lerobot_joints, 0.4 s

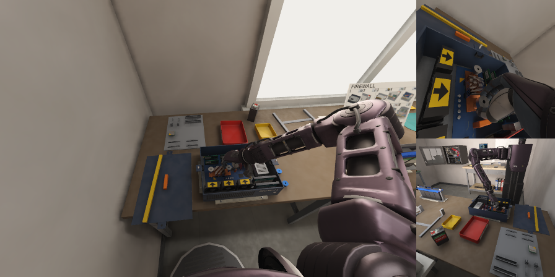R joints 97 51 -146 107 15 -10 73, 446 -186 59, 0 0 -100, 70 71 0, 18, tips 12 25 104, 19 56 105, 5 54 105, -8 35 47, -18 35 43. Torso joints 747. Base. Head -12 48. Camera 128 -20 647, 65 -14 -74, -21 -98 0
{"j1.pos": 97.0, "j2.pos": 50.9, "j3.pos": -145.8, "j4.pos": 107.0, "j5.pos": 14.7, "j6.pos": -10.2, "j7.pos": 73.3, "grip.pos": 22, "thumb_x.pos": 11.7, "thumb_y.pos": 24.5, "thumb_z.pos": 104.0, "index_x.pos": 19.3, "index_y.pos": 55.9, "index_z.pos": 104.9, "middle_x.pos": 4.5, "middle_y.pos": 54.5, "middle_z.pos": 104.8, "ring_x.pos": -8.3, "ring_y.pos": 35.3, "ring_z.pos": 47.1, "little_x.pos": -18.5, "little_y.pos": 35.2, "little_z.pos": 42.7, "t1.pos": 747.2, "forward.pos": 0.0, "left.pos": 0.0, "turn_left.pos": 0.0, "pan.pos": -12.1, "tilt.pos": 47.9}

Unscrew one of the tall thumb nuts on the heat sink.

{"j1.pos": 94.1, "j2.pos": 52.8, "j3.pos": -141.3, "j4.pos": 109.2, "j5.pos": 16.8, "j6.pos": -17.1, "j7.pos": 74.6, "grip.pos": 21, "thumb_x.pos": 11.6, "thumb_y.pos": 23.8, "thumb_z.pos": 104.0, "index_x.pos": 19.3, "index_y.pos": 56.3, "index_z.pos": 104.9, "middle_x.pos": 4.5, "middle_y.pos": 55.0, "middle_z.pos": 104.8, "ring_x.pos": -8.4, "ring_y.pos": 35.4, "ring_z.pos": 47.0, "little_x.pos": -18.2, "little_y.pos": 35.2, "little_z.pos": 42.6, "t1.pos": 748.0, "forward.pos": 0.1, "left.pos": -0.2, "turn_left.pos": 0.0, "pan.pos": -12.0, "tilt.pos": 48.0}
